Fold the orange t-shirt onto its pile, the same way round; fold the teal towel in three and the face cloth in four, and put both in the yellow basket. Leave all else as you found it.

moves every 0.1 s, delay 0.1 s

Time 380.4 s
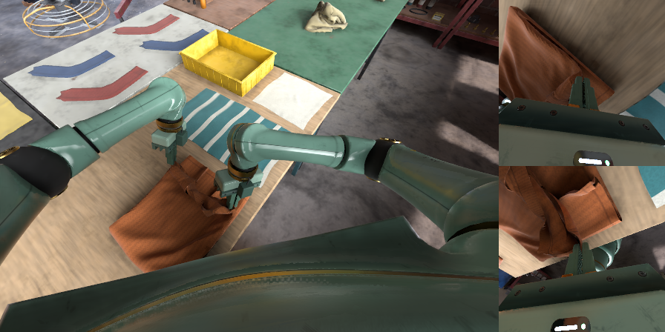C560 R491636290478592468584535542004e574591299 L440636326477592468518536591002e416574283

R502515505 L505515503
R502515505 L504514503
R501514504 L504513502
R501513503 L504512501
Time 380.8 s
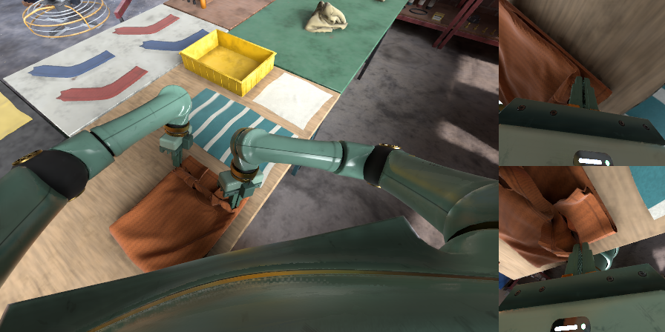C560 R492642292478592468584535542004e575593297 L442642327477592468518536592002e420577283

R500510502 L502510500
R500507502 L501507500
R500504500
L501501500
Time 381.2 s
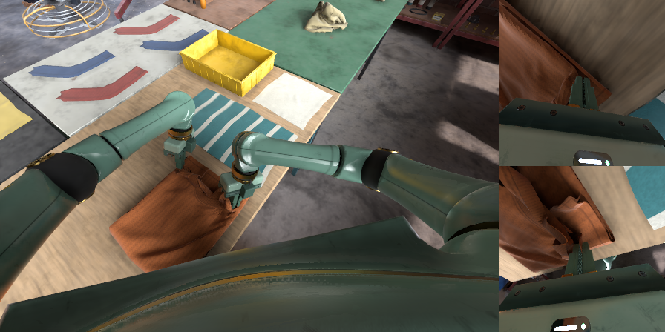C560 R492646293478592468584535542004e574595296 L442646327477592469518536592002e422578283

hold
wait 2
R501499501 L501500501
R503499502 L501500503500499500500
R504500504500500501500 L502499505
